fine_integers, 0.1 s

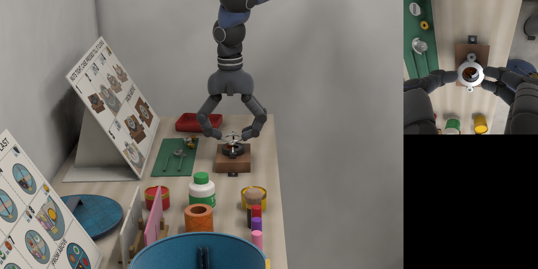R 723 -323 871, 0 0 -100, -100 -10 0, 47, tips 0 -37 160, 15 33 160, -15 33 160. Base. Camera 496 1182 1459, 19 -92 -36, -98 -18 -5
72333,-32311,87073,-23281,21072,-13,4671,0,-3651,15998,1517,3281,16012,-1517,3257,15997,0,0,0

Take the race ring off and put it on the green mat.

74222,-31654,88247,-23153,20954,-442,3216,0,-3008,15757,1517,2843,15869,-1517,2813,15813,-3,-4,2
